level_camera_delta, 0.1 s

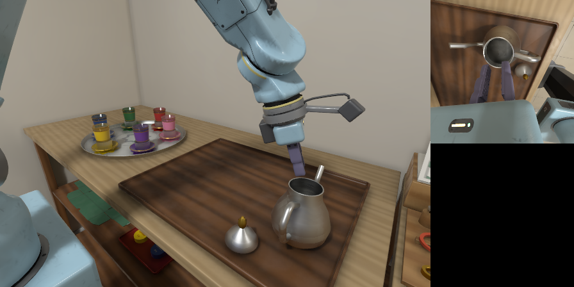R 144 188 343, 32 94 -11, -33 0 -95, 21. Base. Camera 346, 0 39 92, 100 0 0

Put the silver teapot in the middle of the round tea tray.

R504506495500501500500 B500500500
